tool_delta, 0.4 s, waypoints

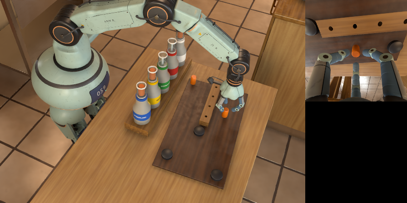R 324 1073 893, 0 100 0, 83 0 56, 38, tips 0 -27 147, 23 14 147, -24 13 147. Base. Camera 1145, 1 76 65, 100 -1 0

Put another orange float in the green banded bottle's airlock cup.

R500500518500499501501t500499500i500500500m499501500 B500500500
